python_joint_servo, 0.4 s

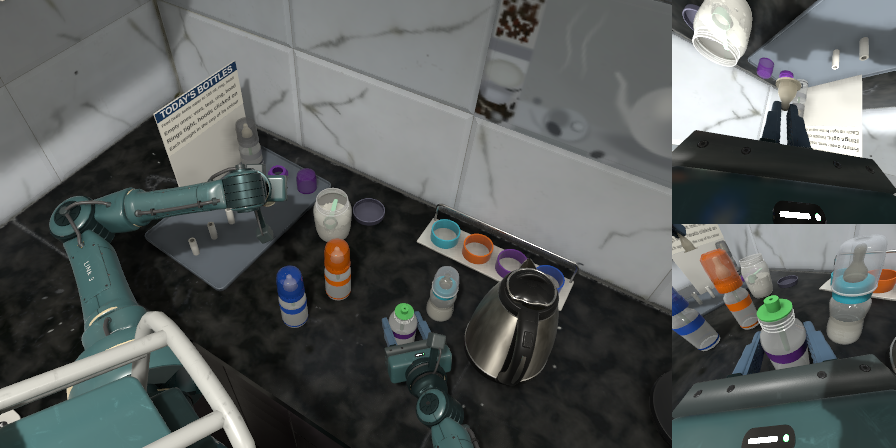R joints 76 7 -100 79 134 -2 125, 501 217 69, 25 93 -26, 97 -26 0, 54. L joints 94 97 -78 125 53 -100 82, 366 547 209, 34 63 -70, -89 46 -1, 10. Torso joints 354. Base. Camera 167 -205 998, 27 58 -77, 89 -45 -2
right.servo_j([1.332, 0.130, -1.753, 1.372, 2.331, -0.028, 2.179])
right.gripper.move(0.054)
left.servo_j([1.640, 1.690, -1.359, 2.176, 0.916, -1.744, 1.424])
left.gripper.move(0.010)
torso.move(0.354)
base.move(0.000, 0.000, 0.000)

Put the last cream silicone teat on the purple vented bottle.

right.gripper.move(0.046)
left.servo_j([1.693, 1.521, -1.236, 2.351, 1.087, -1.828, 1.397])
left.gripper.move(0.008)
